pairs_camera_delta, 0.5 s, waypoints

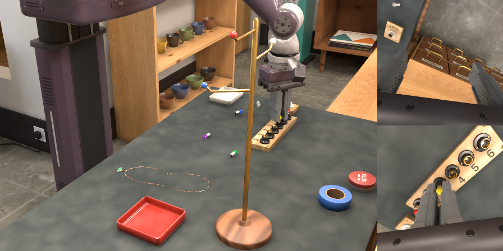R 213 -26 1111, 2 89 45, -93 18 -32, 10. L 274 -284 1273, 0 90 44, 26 -43 87, 94. Camera 526, -1 -89 -45

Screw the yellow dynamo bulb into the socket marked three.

R: rotation rx=+1.2 ry=+61.4 rz=+31.2 grip=-1 | L: position x=-1 y=+0 z=-1 rotation rx=-0.1 ry=+0.7 rz=+0.0
